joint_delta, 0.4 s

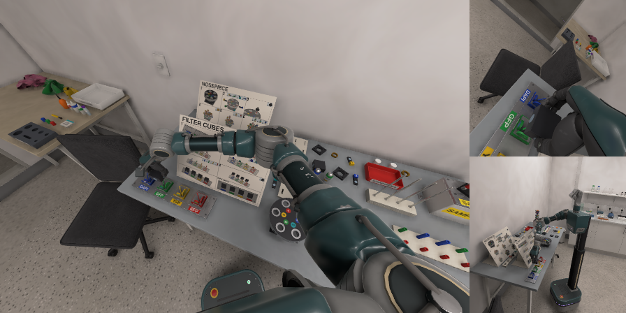R joints 72 8 -89 79 60 -51 23, 553 198 129, -1 -1 -100, 58 81 -1, 46, tips 14 16 124, 23 77 125, 6 77 125, -10 43 56, -22 42 51. Torso joints 823. Base. Head -14 51. Camera 129 -18 679, 61 -15 -78, -24 -97 0

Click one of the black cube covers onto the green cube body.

R469479487451475538493485t503537488i498480496m499481494r500500500l500500500
